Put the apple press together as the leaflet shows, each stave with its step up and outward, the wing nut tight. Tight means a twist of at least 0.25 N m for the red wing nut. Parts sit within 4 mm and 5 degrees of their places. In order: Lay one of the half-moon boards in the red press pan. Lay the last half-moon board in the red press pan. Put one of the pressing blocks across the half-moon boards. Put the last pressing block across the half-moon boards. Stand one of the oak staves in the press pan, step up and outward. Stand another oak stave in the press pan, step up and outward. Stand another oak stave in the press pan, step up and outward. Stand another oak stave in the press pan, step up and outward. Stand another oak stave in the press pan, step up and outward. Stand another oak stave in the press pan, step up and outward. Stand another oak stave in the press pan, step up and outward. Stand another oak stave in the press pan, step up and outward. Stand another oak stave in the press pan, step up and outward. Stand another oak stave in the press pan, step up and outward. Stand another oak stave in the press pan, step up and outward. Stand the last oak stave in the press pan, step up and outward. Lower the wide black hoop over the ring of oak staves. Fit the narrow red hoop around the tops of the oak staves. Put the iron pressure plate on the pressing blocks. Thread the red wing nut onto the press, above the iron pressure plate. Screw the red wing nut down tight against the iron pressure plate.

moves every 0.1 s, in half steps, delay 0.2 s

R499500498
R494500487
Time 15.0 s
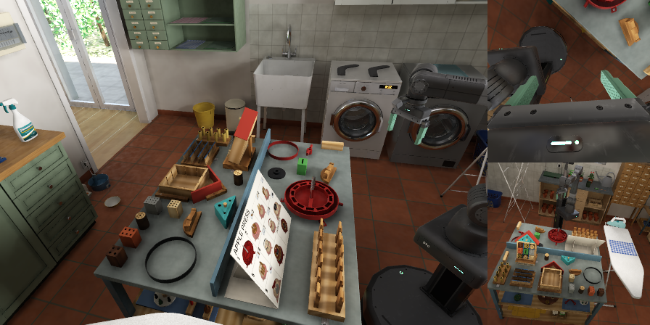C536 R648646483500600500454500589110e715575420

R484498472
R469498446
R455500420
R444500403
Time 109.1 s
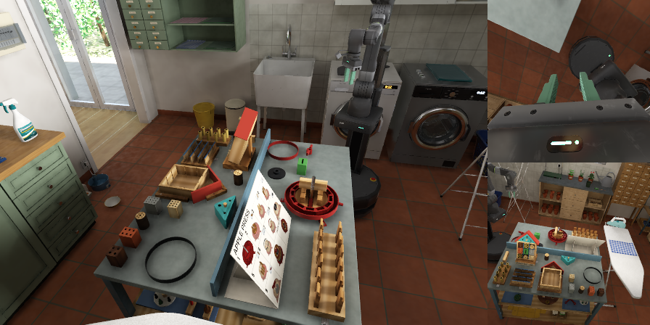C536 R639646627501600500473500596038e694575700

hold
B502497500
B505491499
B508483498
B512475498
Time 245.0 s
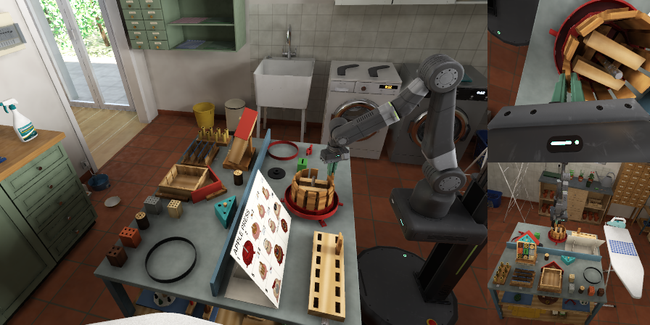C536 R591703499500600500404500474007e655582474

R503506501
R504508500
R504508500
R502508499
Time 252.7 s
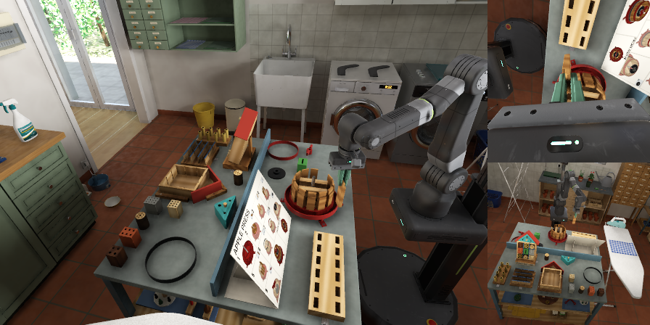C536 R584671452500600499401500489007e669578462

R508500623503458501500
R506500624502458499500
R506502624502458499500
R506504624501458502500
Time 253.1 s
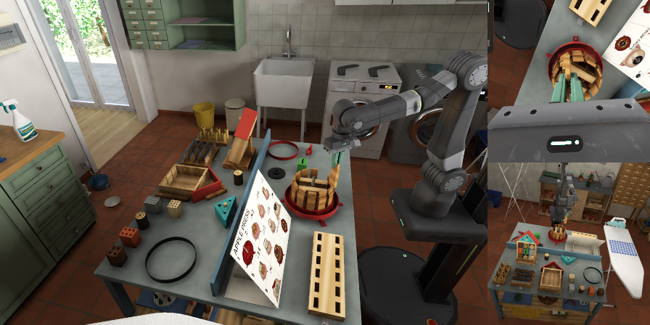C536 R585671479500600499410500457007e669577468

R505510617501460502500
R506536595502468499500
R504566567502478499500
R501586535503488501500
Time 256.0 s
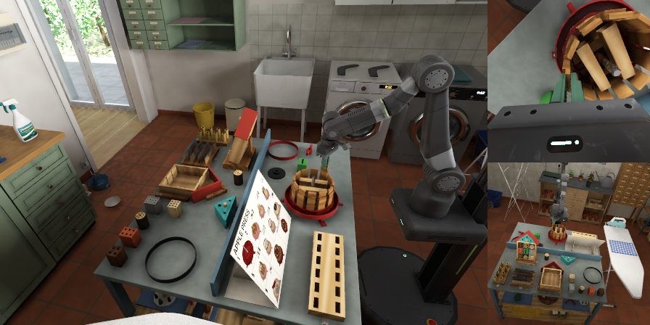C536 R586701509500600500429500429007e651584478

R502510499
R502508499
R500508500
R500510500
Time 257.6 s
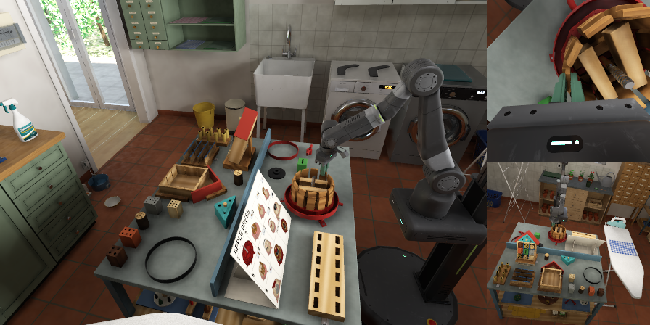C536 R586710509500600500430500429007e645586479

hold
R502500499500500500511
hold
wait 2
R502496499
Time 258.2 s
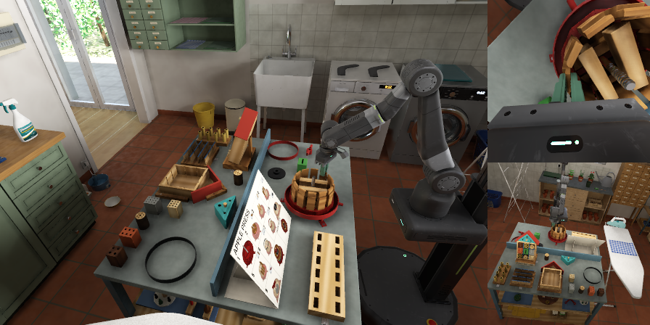C536 R586711508500600500430500429018e644587479

R502478499
R502454499
R498424496498508501500
R492398493498518501500
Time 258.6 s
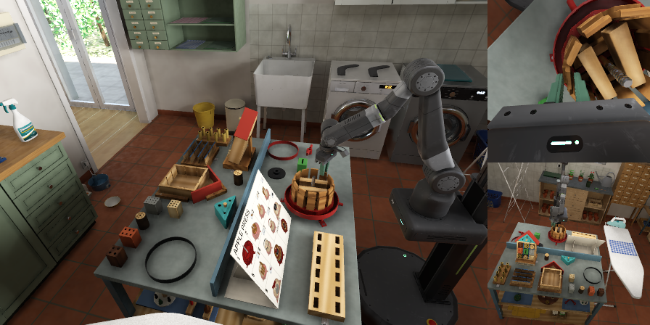C536 R586706508500600500430500429018e648585478

R480390485500538500500
R466392476500560500500
R455396466499582498500
R445400460499598498500
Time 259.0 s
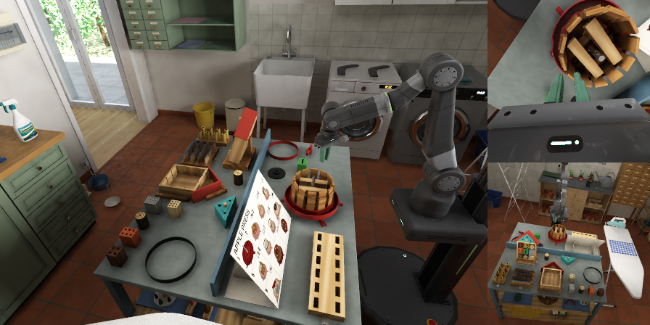C536 R580680504499600500409499459018e658581475

R440402458500606500500
R442402459500606500500
R445406460499602498500
R449414463499594498500
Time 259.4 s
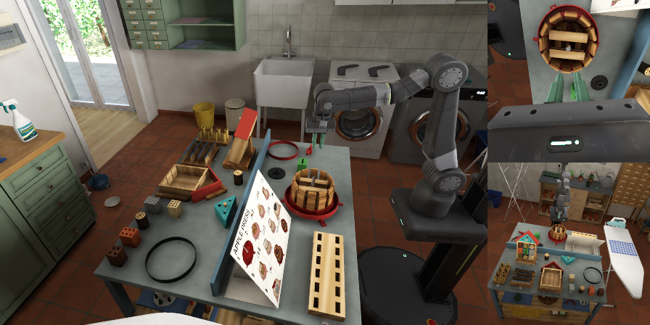C536 R568660496499600500404499528018e656581472

R460436473500570500500
R475462481500544500500
R489482492498522501500
R499494498
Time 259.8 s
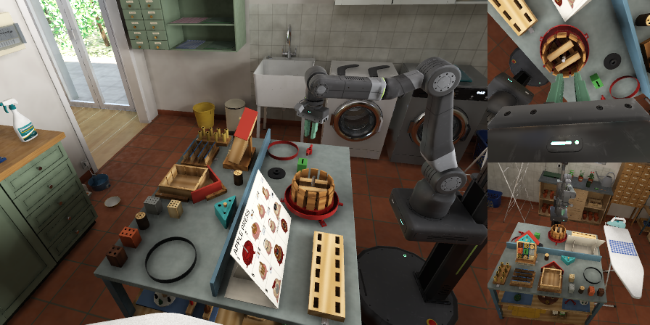C536 R559646490500600500432500573018e650584470

hold
hold
hold
B499498502
B497493504
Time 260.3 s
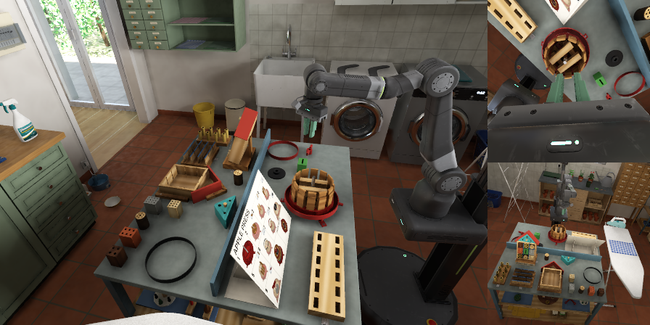C536 R559645490500600499434500575018e650584470

B494488507
B491484510
B489480513
B487475516
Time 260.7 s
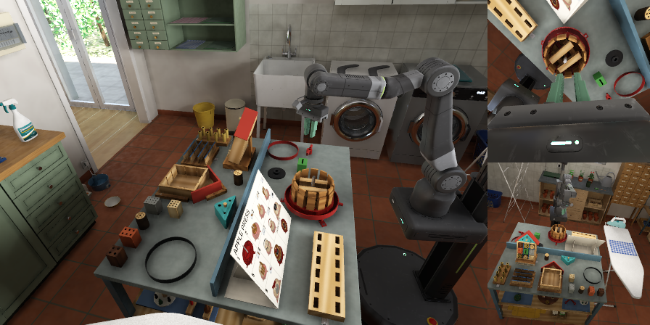C536 R561645491500600500433500574018e653584474

B486470519
B484466522
B481462525
B479459527
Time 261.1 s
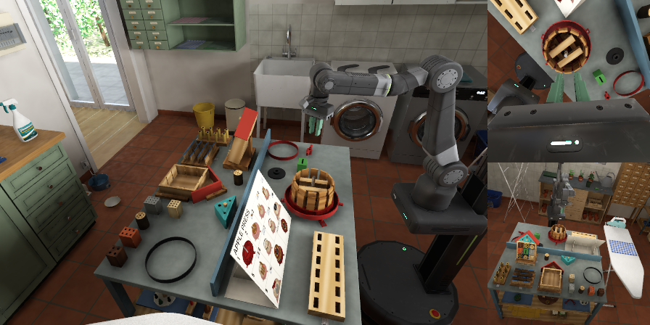C536 R567645494500600500429500570018e660584483

B478455529
B477452531
R501500502 B475448533
B474445535
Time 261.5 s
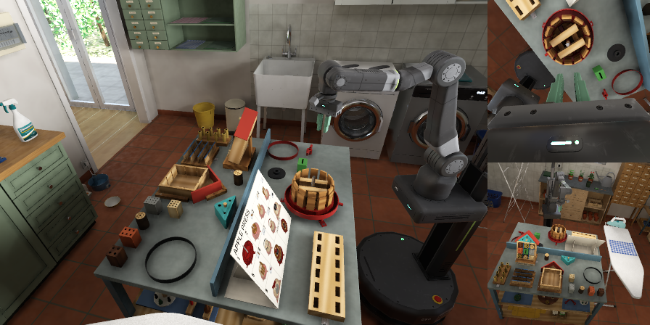C536 R577645500500600500423500564018e671584497

B473443536
B472441537
B470439539
B470438541
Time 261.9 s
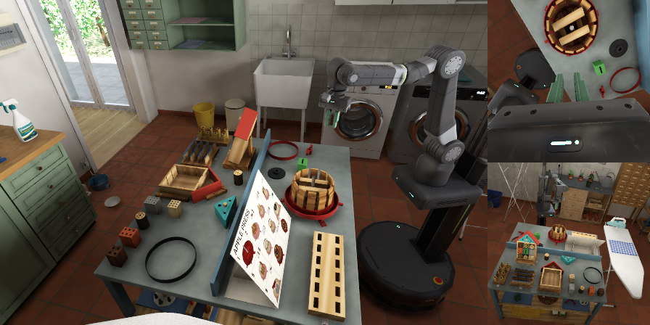C536 R588645509500600499417500555018e682584517

B470437541
B469435541
B469434542
B469434542
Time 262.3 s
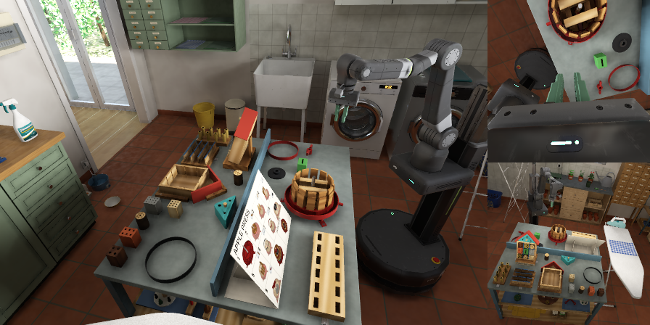C536 R601645522500600500410500543018e692584540

B469435541
B469436541
B470436541
B470437540
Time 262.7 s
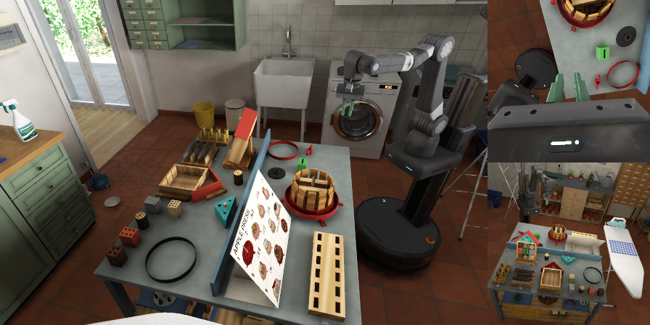C536 R610645534500600499405500532018e699584565

B471439539
B472441538
B473443537
B474446535
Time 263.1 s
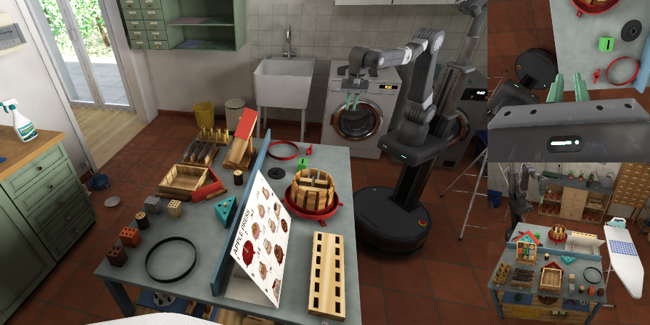C536 R618645548500600499402500520018e702584590

B475449533
B476451531
B478454529
B480459527
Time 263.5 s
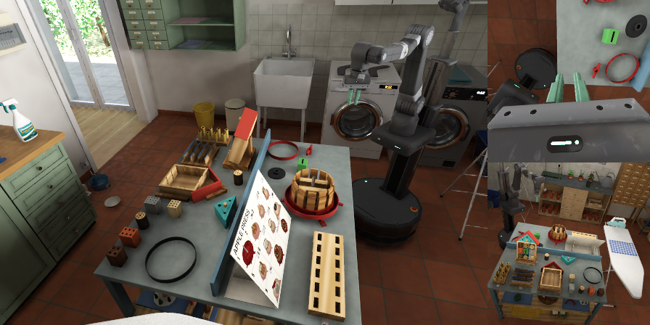C536 R624645560500600499400500510018e703584611

B481463524
B483466522
B485470519
B487475516
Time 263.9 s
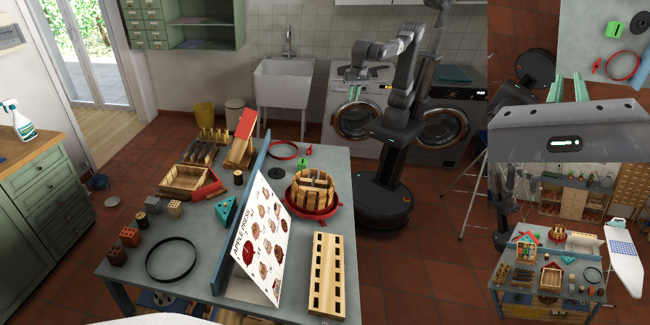C536 R627645571500600499400500502018e702584626

B490479513
B492484511
B494489508
B496493505
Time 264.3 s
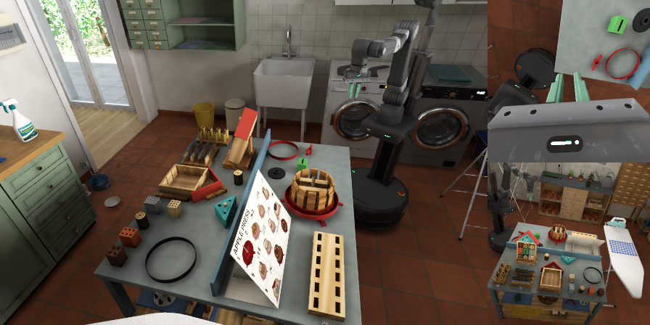C536 R629645577500600499400500497018e701584635

hold
B501498500
B502496500
B503492501
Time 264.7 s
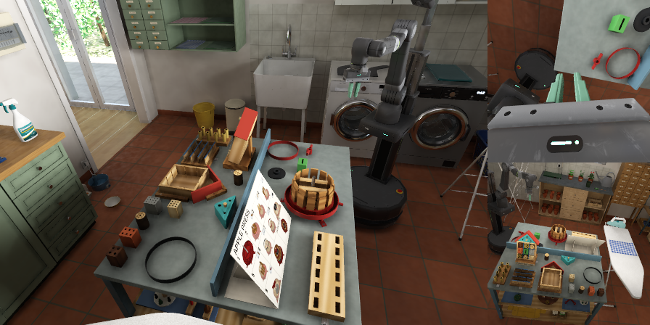C536 R629645578500600499400500496018e701584637

B504489502
B505486502
B506483502
B508480503
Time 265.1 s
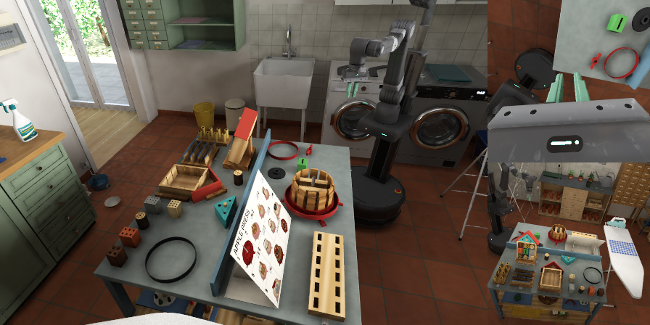C536 R626645579500600500400500495018e696584638

B509477503
B510474504
B510471504
B511468504
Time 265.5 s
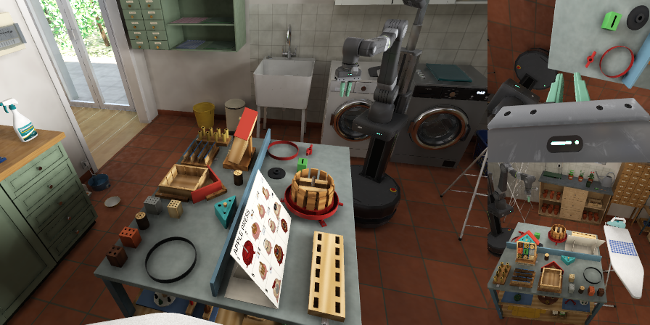C536 R617645582500600500400500494018e687584643

B513465505
B514463506
B515461506
B516458506
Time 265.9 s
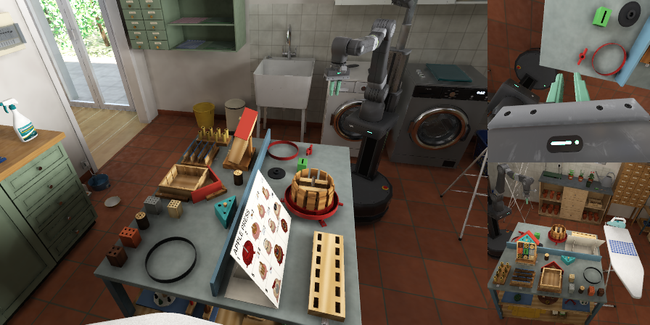C536 R603645588500600500400500493018e673584649

B517455506
B518453507
B518451507
B519449507
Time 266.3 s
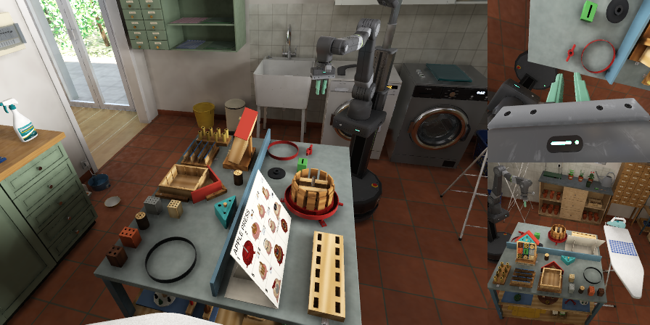C536 R588645593500600500400500491018e654584656

B520446507
B521444508
B522443509
B522441509
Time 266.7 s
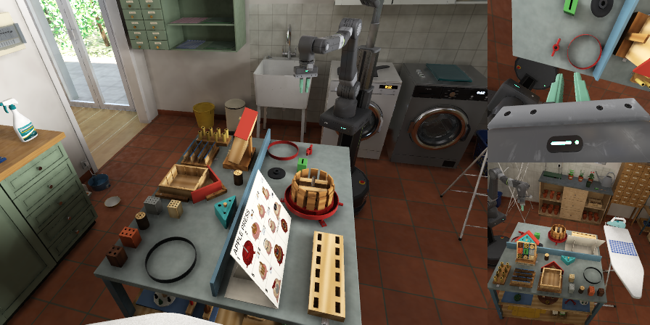C536 R567645600500600500401500489018e632584665

B523440508
B523438508
B524437509
B525435510
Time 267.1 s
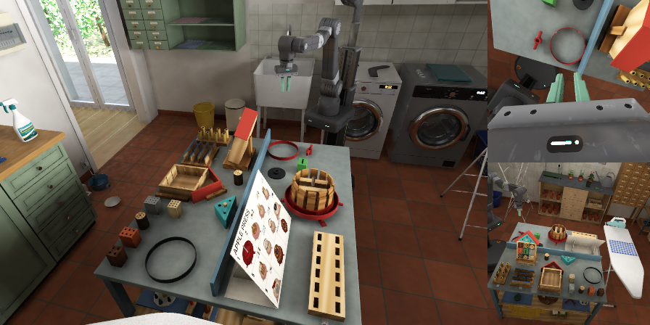C536 R543645607500600500401500486018e606584674

B525434510
B525433509
B525433509
B526432510
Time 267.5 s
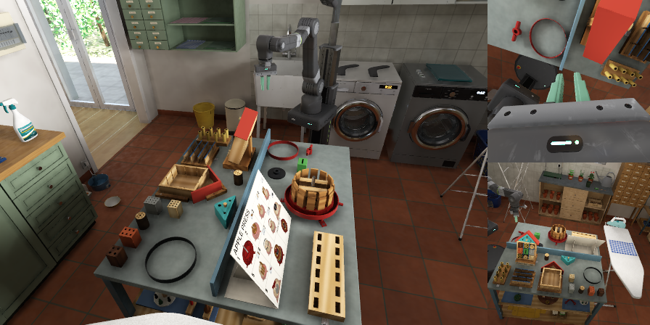C536 R514645615500600500402500483018e577584683

B526431510
B527430510
B527430510
B526430510
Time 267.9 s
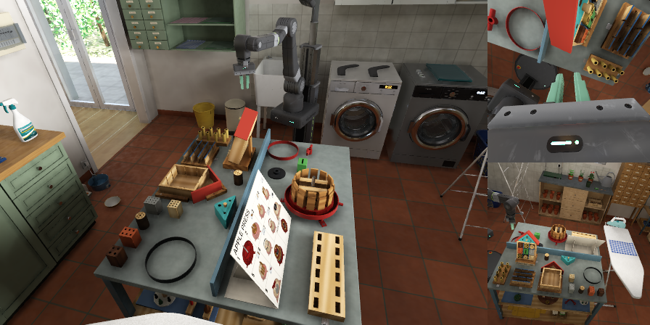C536 R489645621500600500402500480018e547584691

B526431510
B527431510
B527430510
B526430510
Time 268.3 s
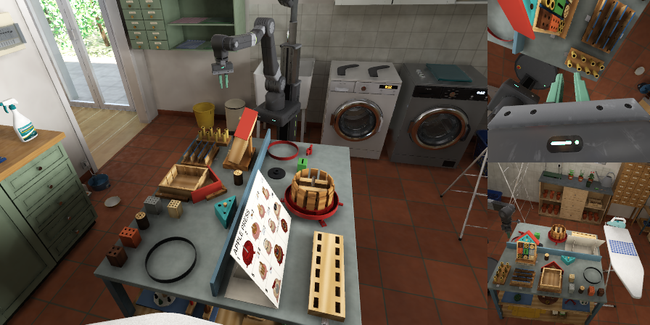C536 R461645627500600499403500477018e516584699

B525431510
B525433510
B526433510
B526434509
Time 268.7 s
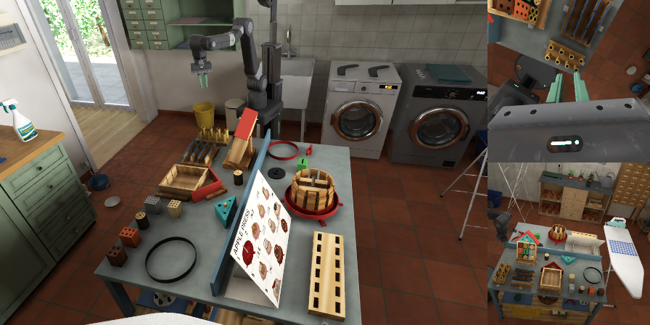C536 R432645632500600500403500474018e486584706

B525435509
B524436509
B523437509
B523439509
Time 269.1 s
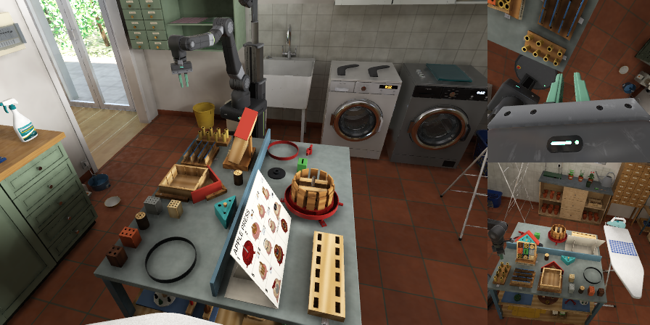C536 R405645636500600500404500471018e457584711

B523440509
B522442508
B521444508
B520445508
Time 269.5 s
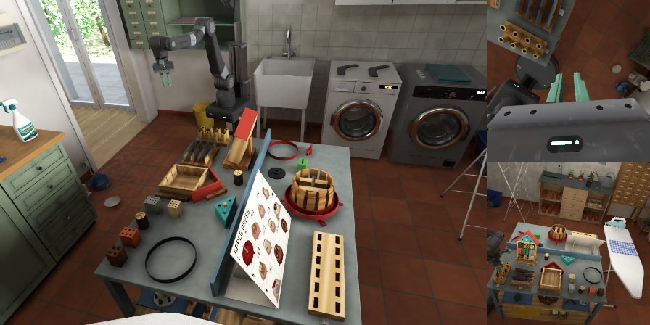C536 R380645639500600500405500468018e430584715

B520447508
B519450507
B518452507
B517454507
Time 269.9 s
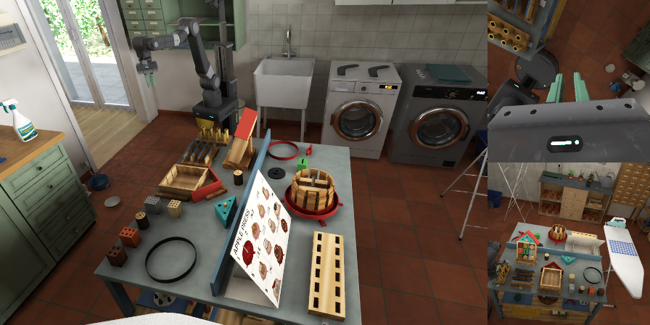C536 R357645641500600500406500466018e406584719

B517456506
B516459505
B514462505
B513465505
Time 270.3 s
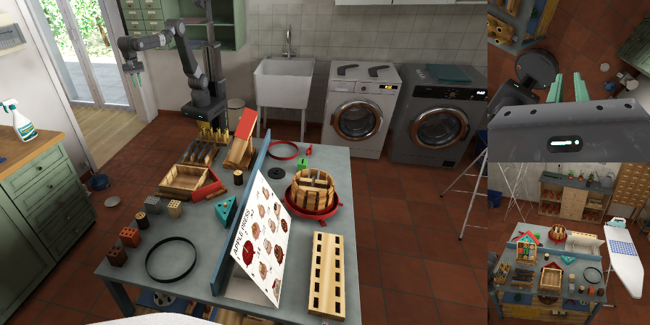C536 R338645642500600500407500464018e386584721

B512467505
B511469505
B510472504
B510476503
